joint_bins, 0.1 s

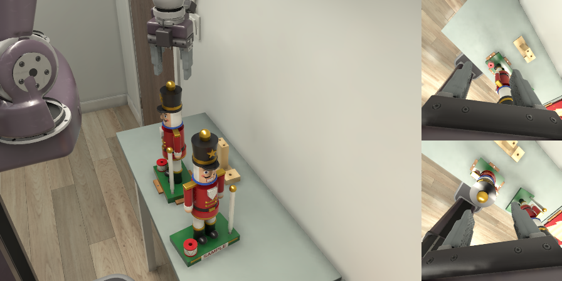R joints -29 14 24 103 0 39 161, 380 -12 387, 1 1 -100, 74 -67 0, 65. L joints -4 20 23 100 -1 37 -136, 441 164 360, 1 1 -100, 64 -77 0, 67. Torso joints 934. Base. Camera 117 -797 780, 34 73 -59, 91 -42 1

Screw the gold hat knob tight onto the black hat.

136 121 126 132 128 134 119 189 128 128 128 128 128 128 128 181 128 128 128 128
